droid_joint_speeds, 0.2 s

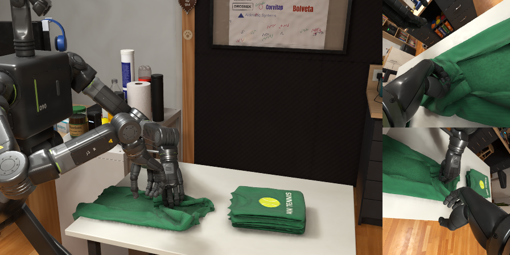R joints 57 36 -50 95 68 -86 -24, 489 -162 943, -1 -27 -96, 36 90 -25, 36, tips 15 21 124, 21 72 125, 4 72 125, -13 73 122, -28 75 109. L joints 44 16 -52 82 52 -66 -26, 501 7 827, 6 7 -100, -37 93 5, 0, tips 16 -43 121, 21 -57 124, 4 -59 123, -13 -57 122, -27 -59 109. Torso joints 336. Base. Camera 982 -1191 1531, -30 90 -32, 95 32 0

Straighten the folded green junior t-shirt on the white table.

[0.00, 0.00, 0.00, 0.00, 0.00, 0.00, 0.00, 0.62, 0.000, 0.000, 0.000, 0.000, 0.000, 0.000, 0.000, 0.000, 0.000, 0.000, 0.000, 0.000, 0.000, 0.000, 0.000, -0.03, 0.03, 0.01, 0.05, -0.01, 0.04, 0.00, 1.00, 0.005, -0.044, -0.019, 0.001, 0.027, -0.009, 0.000, 0.020, -0.005, 0.000, 0.008, 0.000, 0.000, 0.000, 0.000, 0.000, 0.000, 0.000, 0.00]
